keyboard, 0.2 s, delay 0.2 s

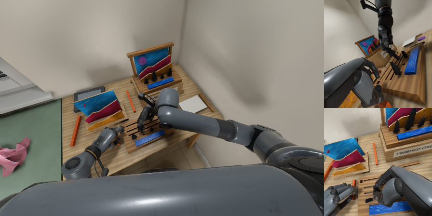R -105 518 248, -57 67 -47, -4 56 83, 0, tips 17 37 123, 24 55 124, 6 45 64, -14 42 57. L -214 587 207, 22 88 43, -29 48 -83, 8, tips 17 -29 108, 25 -64 109, 6 -44 75, -13 -41 66. Base. Head -4 57. Camera 639, 0 84 54, 100 0 0

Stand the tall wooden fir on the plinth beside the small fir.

R> f1
